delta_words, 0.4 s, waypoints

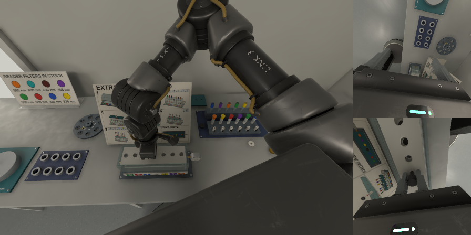R -90 499 216, 0 100 0, 3 0 -100, 22. L -525 247 118, 1 100 0, 3 0 100, 110. Base. Head -21 52. Camera 627, 0 79 62, 100 0 0

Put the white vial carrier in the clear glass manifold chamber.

R left 1 down 41 close 22 L right 0 B500500500 E500500
